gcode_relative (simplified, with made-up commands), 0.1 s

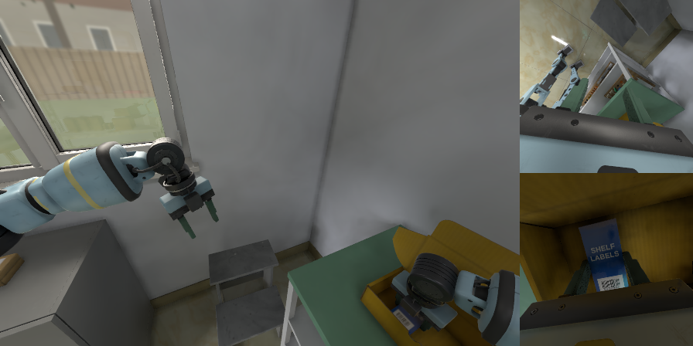R 418 -389 38, 11 -22 -97, -87 -48 1, 54. L 455 200 274, 3 -23 -97, 75 -64 17, 60. Base. Camera 124 10 617, 88 10 -47, 11 -99 0

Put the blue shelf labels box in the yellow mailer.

T1 G91 G1 X0.1 Y-0.1 Z-5.0 A0.0 B-0.2 C0.0 S65.2
